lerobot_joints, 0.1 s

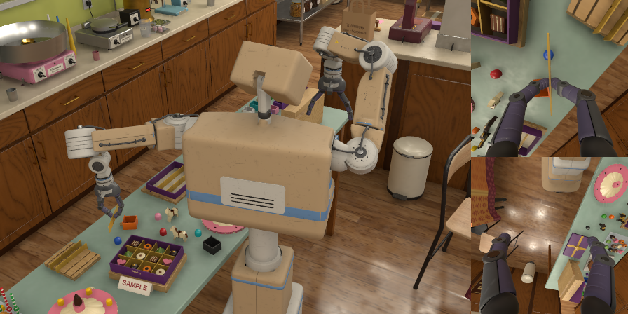R joints 138 7 -113 81 -84 49 67, 385 -139 442, 0 0 -100, 0 100 0, 126, tips 0 -74 146, 0 74 147. L joints 82 127 -114 111 -60 -3 -4, 27 581 110, 1 -6 -100, -25 97 -6, 0, tips 0 8 145, 0 -6 146. Torso joints 646. Base. Camera -1256 -324 1298, 80 26 -54, 30 -95 -3
{"right_j1.pos": 137.7, "right_j2.pos": 7.0, "right_j3.pos": -113.1, "right_j4.pos": 81.5, "right_j5.pos": -83.7, "right_j6.pos": 48.7, "right_j7.pos": 67.3, "right_grip.pos": 100, "right_thumb_x.pos": 0.0, "right_thumb_y.pos": -74.4, "right_thumb_z.pos": 146.1, "right_index_x.pos": 0.0, "right_index_y.pos": 73.6, "right_index_z.pos": 146.7, "left_j1.pos": 82.4, "left_j2.pos": 127.0, "left_j3.pos": -114.5, "left_j4.pos": 111.1, "left_j5.pos": -60.1, "left_j6.pos": -3.0, "left_j7.pos": -4.2, "left_grip.pos": 0, "left_thumb_x.pos": 0.0, "left_thumb_y.pos": 8.4, "left_thumb_z.pos": 145.1, "left_index_x.pos": 0.0, "left_index_y.pos": -5.5, "left_index_z.pos": 146.1, "t1.pos": 646.3, "forward.pos": 0.0, "left.pos": 0.0, "turn_left.pos": 0.0}

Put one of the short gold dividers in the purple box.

{"right_j1.pos": 137.7, "right_j2.pos": 6.9, "right_j3.pos": -113.1, "right_j4.pos": 81.4, "right_j5.pos": -83.7, "right_j6.pos": 48.7, "right_j7.pos": 67.3, "right_grip.pos": 100, "right_thumb_x.pos": 0.0, "right_thumb_y.pos": -74.4, "right_thumb_z.pos": 146.1, "right_index_x.pos": 0.0, "right_index_y.pos": 73.6, "right_index_z.pos": 146.8, "left_j1.pos": 86.8, "left_j2.pos": 117.5, "left_j3.pos": -114.1, "left_j4.pos": 111.9, "left_j5.pos": -63.0, "left_j6.pos": -5.0, "left_j7.pos": 17.5, "left_grip.pos": 0, "left_thumb_x.pos": 0.0, "left_thumb_y.pos": -0.6, "left_thumb_z.pos": 140.8, "left_index_x.pos": 0.0, "left_index_y.pos": 8.4, "left_index_z.pos": 139.7, "t1.pos": 646.1, "forward.pos": -0.1, "left.pos": 0.0, "turn_left.pos": 0.0}
